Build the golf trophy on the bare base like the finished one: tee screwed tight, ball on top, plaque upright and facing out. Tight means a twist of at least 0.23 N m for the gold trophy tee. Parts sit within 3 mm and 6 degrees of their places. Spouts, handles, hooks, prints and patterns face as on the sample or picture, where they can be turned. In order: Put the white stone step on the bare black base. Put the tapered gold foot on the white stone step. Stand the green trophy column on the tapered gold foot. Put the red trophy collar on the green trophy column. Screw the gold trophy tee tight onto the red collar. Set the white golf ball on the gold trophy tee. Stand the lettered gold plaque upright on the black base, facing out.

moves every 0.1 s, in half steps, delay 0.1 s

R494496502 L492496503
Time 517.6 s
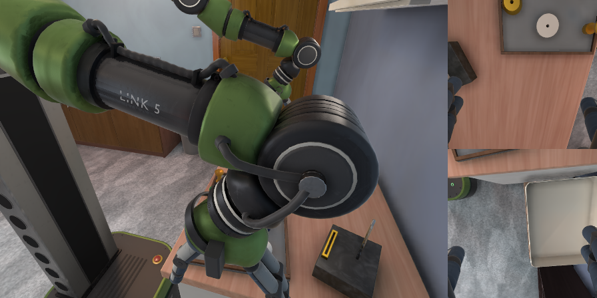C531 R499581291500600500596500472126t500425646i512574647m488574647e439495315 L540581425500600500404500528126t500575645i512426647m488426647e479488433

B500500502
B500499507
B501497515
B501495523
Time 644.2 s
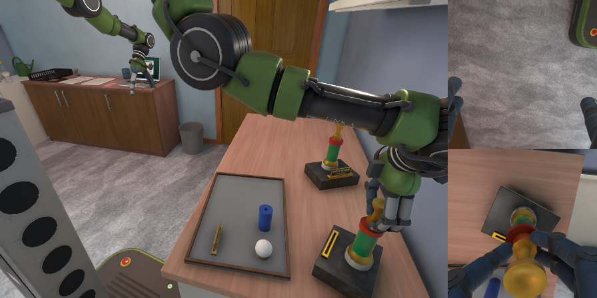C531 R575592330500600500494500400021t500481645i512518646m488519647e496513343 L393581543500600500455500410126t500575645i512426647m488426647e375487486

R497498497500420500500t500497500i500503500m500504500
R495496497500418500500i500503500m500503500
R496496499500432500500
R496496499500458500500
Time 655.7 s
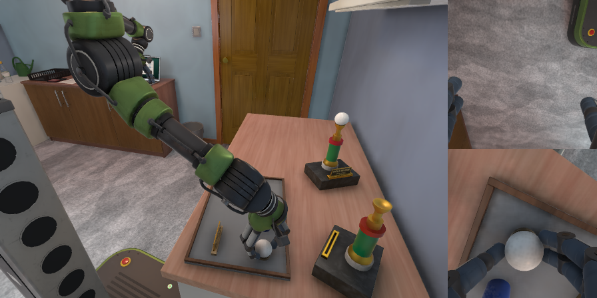C531 R523627340500600500406500467035t500474645i512526646m488527646e441522365 L393574543500600500455500410126t500575645i512426647m488426647e375480486

R506428498492492496500
R516406497488488496500
R532396494485484494500t500510498i500493499m500492498
R547396491483484493500t500511497i500492498m500491497
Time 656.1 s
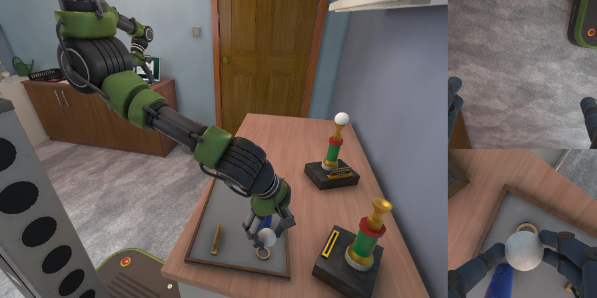C531 R525612340503600494408500461035t500474645i512526646m488527647e435522368 L393574543500600500455500410126t500575645i512426647m488426647e375480486

R565404487483482493500
R578412487485482492500
R585418484485482492500
R587422484484482490500
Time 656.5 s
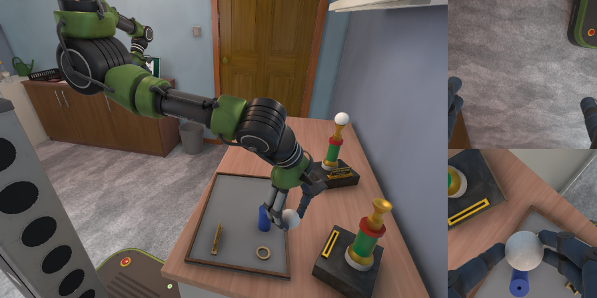C531 R539595337509598484413500451035t500474645i512526646m488527646e439522365 L393574543500600500455500410126t500575645i512426647m488426647e375480486

R589422483484482490500
R589422483485484488500
R589422481486484490500
R589424483485482488500
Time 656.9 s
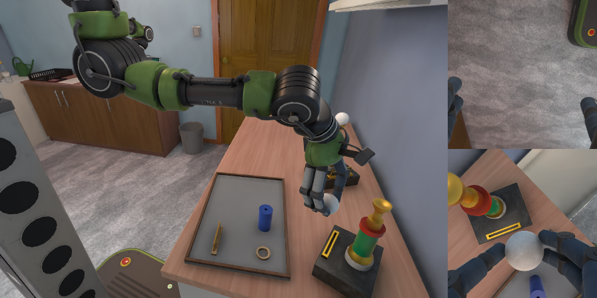C531 R555581334517595476419500442035t500474645i512526646m488527646e449522362 L393574543500600500455500410126t500575645i512426647m488426647e375480486

R593430482485482488500
R591442482487484487500
R573476484491486490500
R547506489493488492500
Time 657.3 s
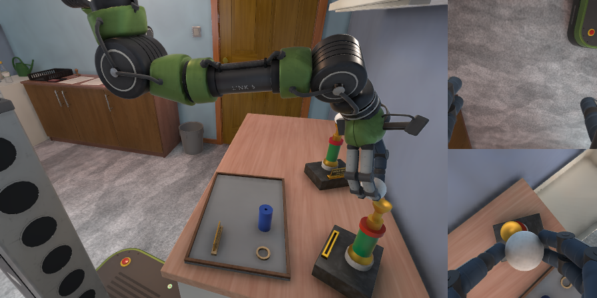C531 R572571331527592470425500434035t500474645i512526646m488527646e460521359 L393574543500600500455500410126t500575645i512426647m488426647e375480486

R521518493
hold
hold
hold
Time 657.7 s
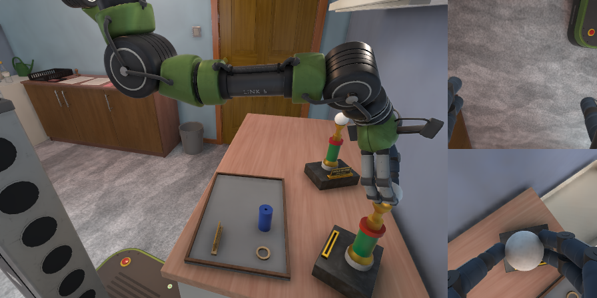C531 R575574330529591470427500431035t500474645i512526646m488527646e462521358 L393574543500600500455500410126t500575645i512426647m488426647e375480486

hold
hold
R498500501498500501500
R498504501
R498510501
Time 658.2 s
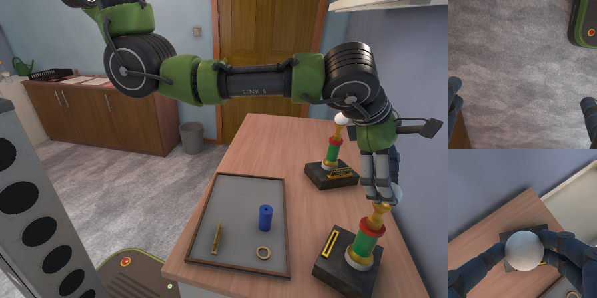C531 R575574330529591469427500431035t500474645i512526646m488527646e462521358 L393574543500600500455500410126t500575645i512426647m488426647e375480486

R500514500
R500510500
R500506500t500505499i500496499m500495499
R497502499t500501500i500499500m500499500
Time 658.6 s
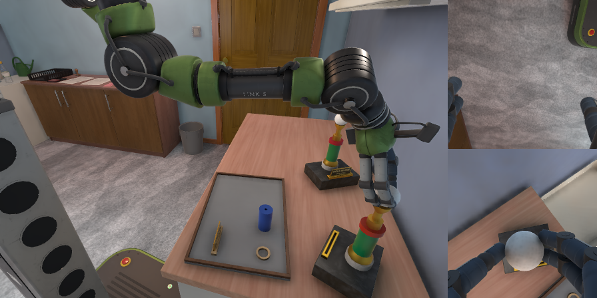C531 R575576331529590469427500431035t500474645i512526646m488527646e462521358 L393574543500600500455500410126t500575645i512426647m488426647e375480486

Rt500498500i500501500m500501500
Rt500497500i500503500m500503500
Rt500496500i500504500m500504500
Rt500494500i500506500m500506500
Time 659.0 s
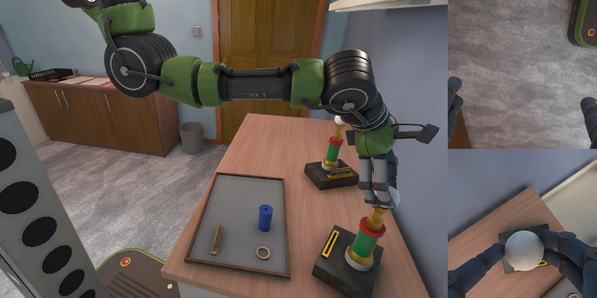C531 R575576331529590469427500431040t500472645i512528647m488529646e462521358 L393574543500600500455500410126t500575645i512426647m488426647e375480486

Rm500504500
Rt500496500m500502500
hold
hold
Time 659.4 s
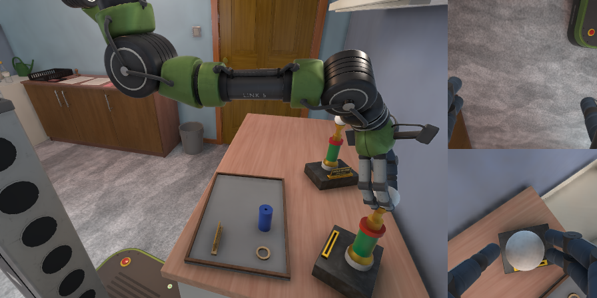C531 R575576331529590469427500431050t500466645i512533647m488533646e462521358 L393574543500600500455500410126t500575645i512426647m488426647e375480486

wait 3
R496476499503492501500
R486458503506482504500t500504500i500496500m500496500
R456464508509462510500t500512500i500488500m500488500
R424488519512444517500i500488500
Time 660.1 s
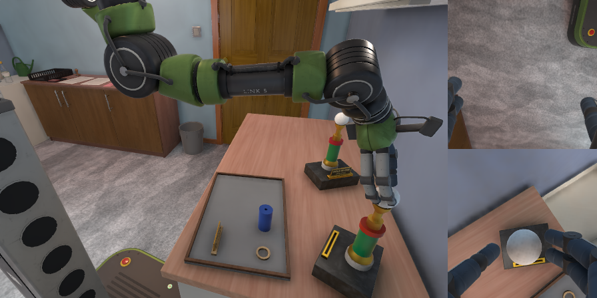C531 R572572332530592475435500424043t500470645i512529647m488530646e462521358 L394574543500600500455500410126t500575645i512426647m488426647e375480486

R404520523513432521500t500511500i500489500m500488500
R401540526513426525500t500503499i500497499m500498499
R401554526509426527500t500502500i500497500m500498500
R402560528507424527500t500502500i500498500m500498500
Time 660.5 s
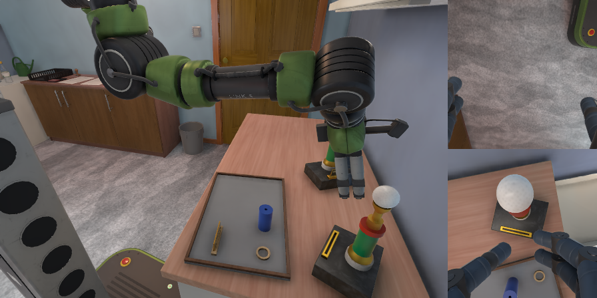C531 R555577337523597493473499404025t500479645i512520646m488521646e458522357 L393574543500600500455500410126t500575645i512426647m488426647e375480486

R402562528503426528500t500506498i500495499m500495499
R404562528501426529500t500501500i500499500m500499500
R406564527497428528500t500504499i500496499m500497499
R408568526494430527500t500499502i500501501m500500501
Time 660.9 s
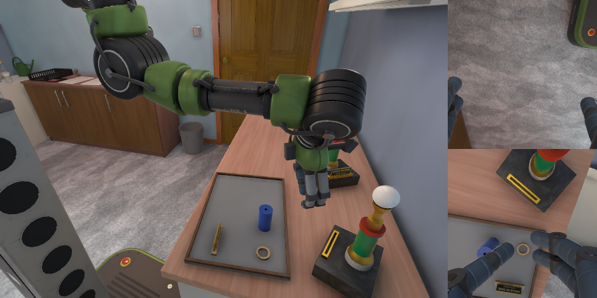C531 R538589342508600501519499402019t500482644i512517646m488518646e458522358 L393574543500600500455500410126t500575645i512426647m488426647e375480486

R414578526492434526500t500501500i500498500m500498500
R420584525490438522500t500498501i500501501m500501501
R420584525488438521500i500501500
R414578526485436520500
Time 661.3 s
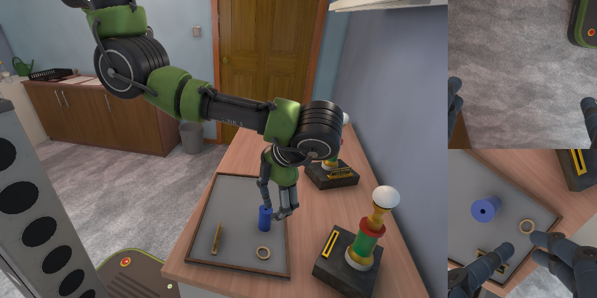C531 R523603347495600495557499418019t500482645i512517647m488518646e457522359 L393574543500600500455500410126t500575645i512426647m488426647e375480486

R408564528484432520500
R405550531480428517500
R401536533478426516500
R403524532477428512500
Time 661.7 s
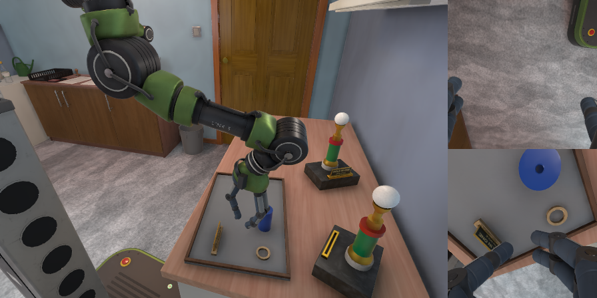C531 R506614352489597479587499450020t500481645i512518646m488518647e450522362 L393574543500600500455500410126t500575645i512426647m488426647e375480486

R418514525480440509500
R436510517485454505500
R463506508492474503500
hold
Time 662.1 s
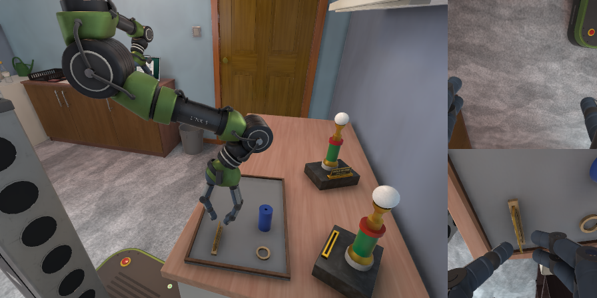C531 R494616356494594466598499480020t500481645i512518646m488518647e439522362 L393574543500600500455500410126t500575645i512426647m488426647e375480486

hold
R500500500501500502500
hold
hold
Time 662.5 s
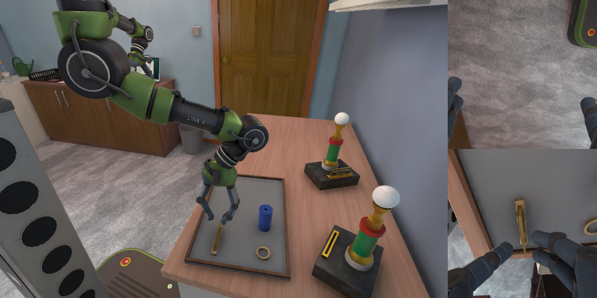C531 R493616356493594466598500481020t500481645i512518646m488518647e439522362 L393574543500600500455500410126t500575645i512426647m488426647e375480486

R502514499
R503528501
R503542501
R501546502
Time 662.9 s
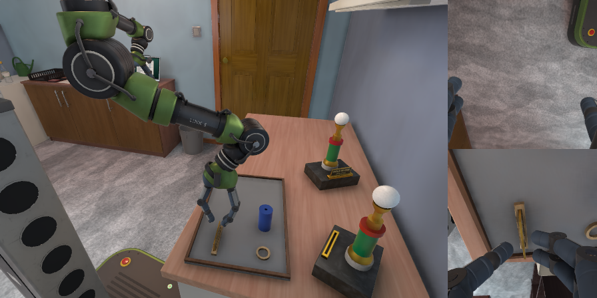C531 R494620357493594466598500481020t500481645i512518646m488518647e442522362 L393574543500600500455500410126t500575645i512426647m488426647e375480486

R500536500
R499522498
R497510499
hold
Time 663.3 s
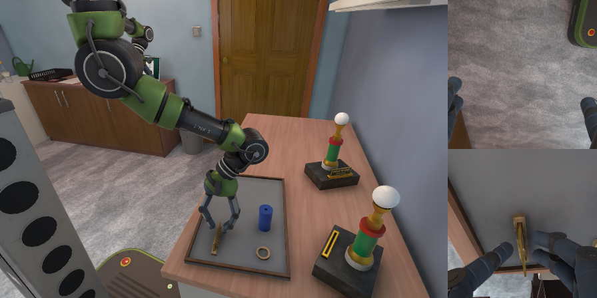C531 R494625357493594466598500481020t500481645i512518646m488518647e446522362 L393574543500600500455500410126t500575645i512426647m488426647e375480486

hold
Rt500504500i500496500m500496500
Rt500505500m500495500
Rt500505500i500495500m500495500
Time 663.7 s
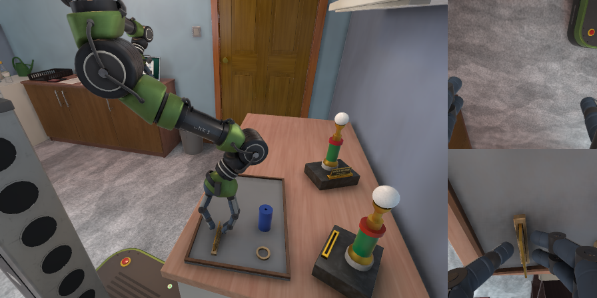C531 R494626357493594466598500481015t500484646i512516646m488516647e446522362 L393574543500600500455500410126t500575645i512426647m488426647e375480486

Rt500505500i500495500m500495500
Rt500505500i500495500m500495500
R499500498t500505500i500495500m500495500
Rt500505500i500495500m500494500
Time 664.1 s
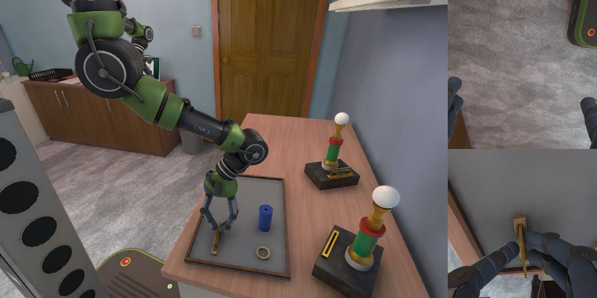C531 R494626357493594466598500481003t500490646i512510647m488510647e446522362 L393574543500600500455500410126t500575645i512426647m488426647e375480486

Rt500505500i500495500m500494500
Rt500501500i500497500m500499500
Rt500506497i500496498m500496498
Rt500511494i500493496m500492495
Rt500514492i500490495m500489494
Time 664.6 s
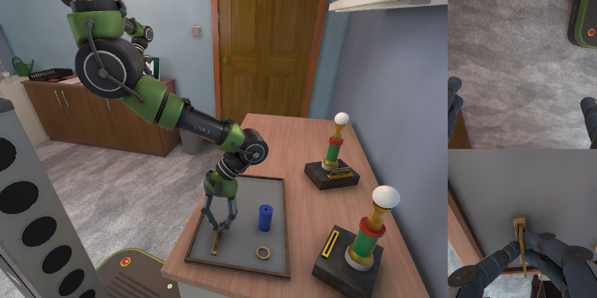C531 R494626357493594466598500481000t500492646i512508647m488508647e446522362 L393574543500600500455500410126t500575645i512426647m488426647e375480486

Rt500513493
Rm500488495
hold
Ri500490495
hold
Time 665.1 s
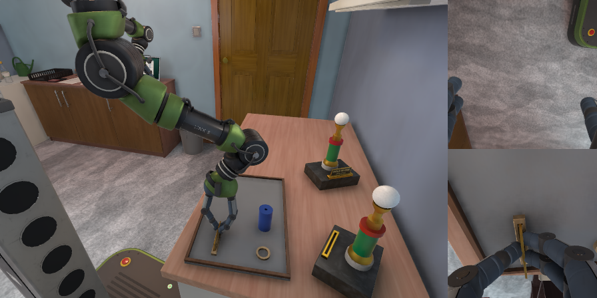C531 R494626357493594466598500481000t500493645i512507646m488508646e446522362 L393574543500600500455500410126t500575645i512426647m488426647e375480486

hold
R499480498
R499462498500496500500
R505450496502482499500
R513450494500464500500
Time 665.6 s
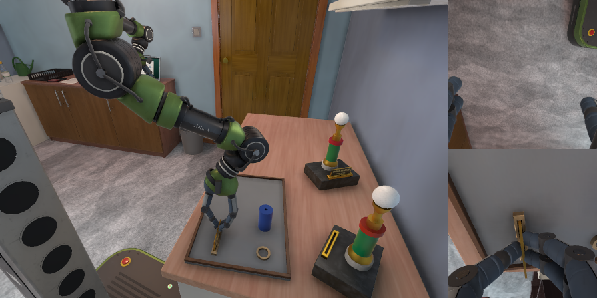C531 R494622357494594466598500482000t500493645i512508646m488508646e442522362 L393574543500600500455500410126t500575645i512426647m488426647e375480486

R530456488499444498500
R545464483499428498500
R558472479499420498500
R561480475499418498500
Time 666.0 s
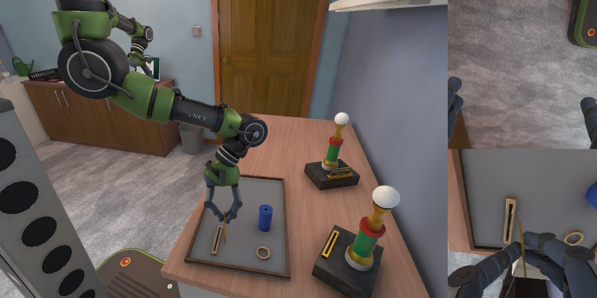C531 R500614355507594467598499518000t500493645i512508646m488508647e438522361 L393574543500600500455500410126t500575645i512426647m488426647e375480486

R563484475499416498500
R563486473500416500500
R563488475500416500500
R563488475499416498500
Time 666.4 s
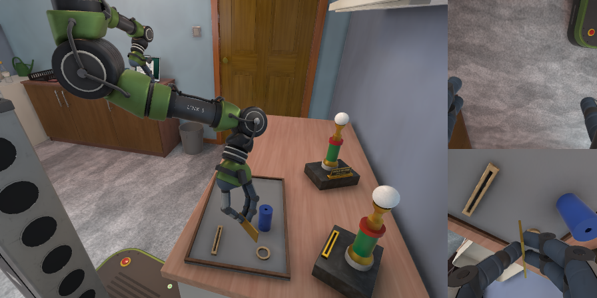C531 R512611350523594475576499565000t500493645i512508646m488508647e436522361 L393574543500600500455500410126t500575645i512426647m488426647e375480486

R565488474501416497500
R565488472501416497500
R566488472501418497500
R566488472501418497500
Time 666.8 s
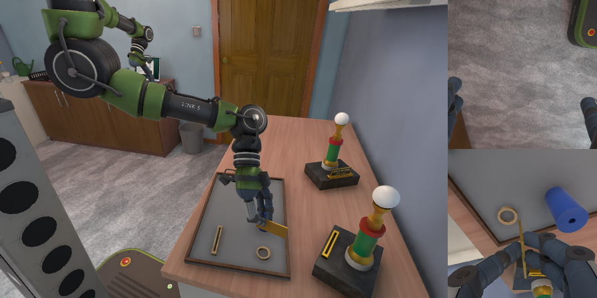C531 R524610346532594491533497594000t500493645i512508646m488507647e434521362 L393574543500600500455500410126t500575645i512426647m488426647e375480486

R567488474501416497500
R567488474501416497500
R569488473501416497500
R569488473501418497500
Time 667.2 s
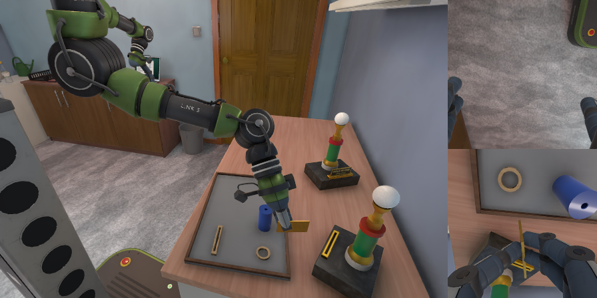C531 R537608342532594510482496598000t500493645i512508646m488507647e437522364 L393574543500600500455500410126t500575645i512426647m488426647e375480486

R566488472501420497500
R563488473500424500500
R554488474499432498500
R546490479499444498500
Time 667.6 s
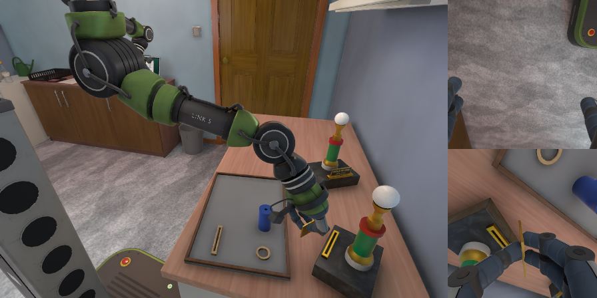C531 R548606338523594525438495578000t500493645i512508646m488507647e449522362 L393574543500600500455500410126t500575645i512426647m488426647e375480486

R527494487499464498500
R513496494
R499498498500494500500
R497496499
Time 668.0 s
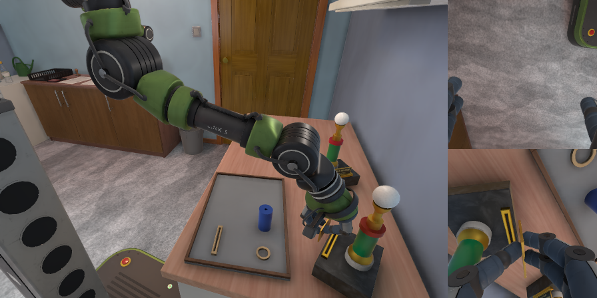C531 R553605336519594529423496564000t500493645i512508646m488507647e454522360 L394574543500600500455500410126t500575645i512426647m488426647e375480486

hold
R499498498
R509508497
R522522495503498501500
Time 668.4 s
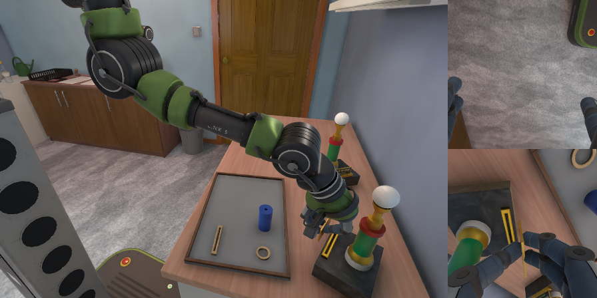C531 R553605336518594529423495563000t500493645i512508646m488507647e454522359 L393574543500600500455500410126t500575645i512426647m488426647e375480486

R527530493
R525534494503496503500
R520530496
R509524497
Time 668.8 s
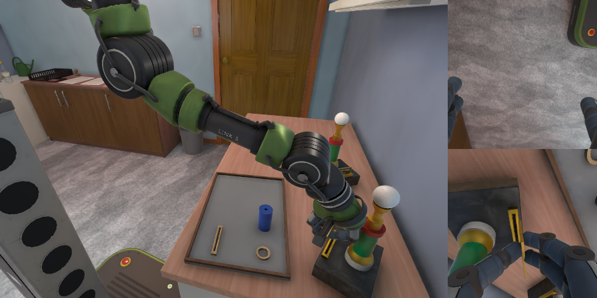C531 R558611335517594531422493562000t500493645i512508646m488507647e463521356 L393574543500600500455500410126t500575645i512426647m488426647e375480486

R502514499
R497506499
hold
Rt500512495m500488494
